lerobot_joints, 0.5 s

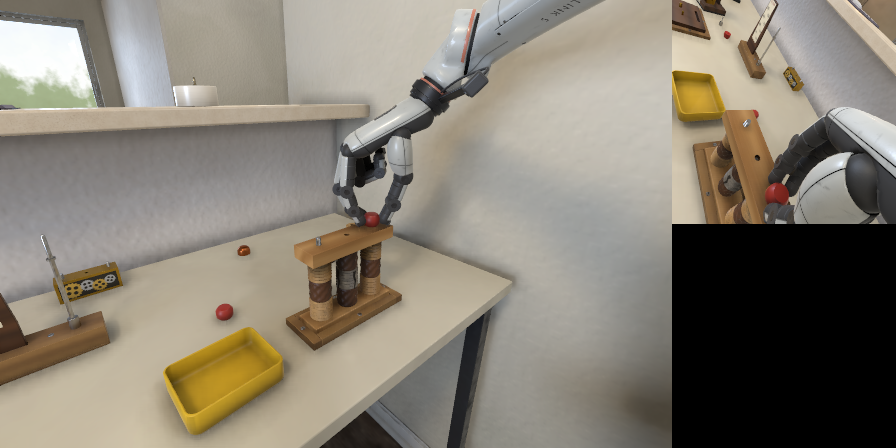R joints 28 0 102 15 79 -105, 547 -111 178, 1 -1 -100, 75 67 0, 19, tips 21 46 177, 34 87 178, 8 86 177, -15 61 79, -31 59 72. Torso joints 347. Base. Camera 186 276 360, 72 -60 -36, -65 -76 -1
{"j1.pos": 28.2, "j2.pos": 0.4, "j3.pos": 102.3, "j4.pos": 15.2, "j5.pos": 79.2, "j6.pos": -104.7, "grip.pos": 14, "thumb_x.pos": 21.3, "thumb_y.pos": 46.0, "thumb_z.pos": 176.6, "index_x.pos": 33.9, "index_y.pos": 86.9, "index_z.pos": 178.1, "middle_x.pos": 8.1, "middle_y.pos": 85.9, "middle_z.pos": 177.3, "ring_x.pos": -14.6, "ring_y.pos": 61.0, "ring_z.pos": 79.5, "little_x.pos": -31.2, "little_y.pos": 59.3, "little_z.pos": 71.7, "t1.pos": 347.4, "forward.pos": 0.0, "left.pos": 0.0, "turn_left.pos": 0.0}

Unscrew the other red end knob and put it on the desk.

{"j1.pos": 26.0, "j2.pos": 18.2, "j3.pos": 80.2, "j4.pos": -7.2, "j5.pos": 120.3, "j6.pos": -156.4, "grip.pos": 3, "thumb_x.pos": 20.3, "thumb_y.pos": 63.0, "thumb_z.pos": 171.6, "index_x.pos": 32.2, "index_y.pos": 77.8, "index_z.pos": 175.2, "middle_x.pos": 8.0, "middle_y.pos": 79.0, "middle_z.pos": 174.4, "ring_x.pos": -14.9, "ring_y.pos": 61.5, "ring_z.pos": 79.2, "little_x.pos": -30.5, "little_y.pos": 59.2, "little_z.pos": 71.7, "t1.pos": 347.6, "forward.pos": 0.0, "left.pos": 0.0, "turn_left.pos": 0.0}
